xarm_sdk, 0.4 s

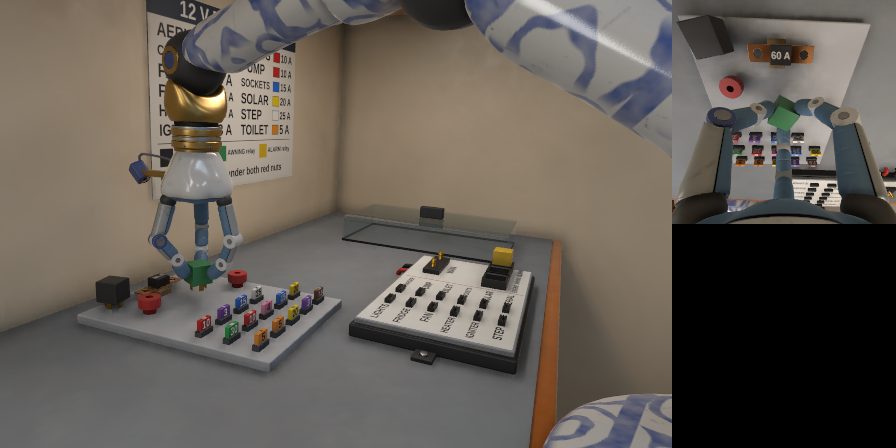R 667 64 58, 0 -1 -100, -18 -98 1, 27, tips 0 -20 145, 20 11 146, -19 10 146. Base. Camera 145 435 254, 61 -76 -21, -77 -63 5
arm.set_servo_cartesian([666.6, 64.1, 57.6, 179.4, -0.3, -10.6])
arm.set_gripper_position(161)
arm.move_thumb(0.0, -20.3, 145.4)
arm.move_index(19.6, 11.0, 145.9)
arm.move_middle(-19.0, 10.2, 146.3)
base.move(0.0, 0.0, 0.0)

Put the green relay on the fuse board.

arm.set_servo_cartesian([626.3, 7.7, 97.6, 179.7, 0.0, -6.4])
arm.set_gripper_position(72)
arm.move_thumb(0.0, -9.8, 140.6)
arm.move_index(3.7, 2.6, 137.6)
arm.move_middle(-1.9, 1.9, 137.8)
base.move(-0.1, -0.2, 0.0)
